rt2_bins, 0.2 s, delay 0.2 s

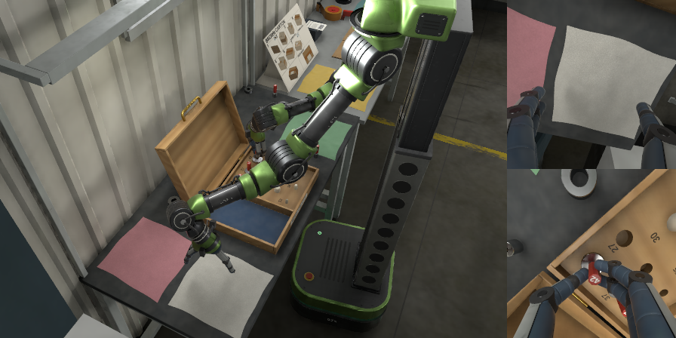R 451 26 64, -2 2 -100, -71 71 3, 5, tips 0 -11 145, 12 13 146, -12 10 146. L 442 594 105, 0 0 -100, -100 0 0, 126, tips 0 75 145, 12 -74 147, -12 -74 147. Base. Camera 84 1294 1357, 20 -66 -73, -96 -29 0

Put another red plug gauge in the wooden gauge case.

0 128 128 128 128 128 128 214 128 122 128 128 133 128 128 134 128 128 128 128 128 128 128 0 128 128 128 128 128 128 128 128 128 128 128 128
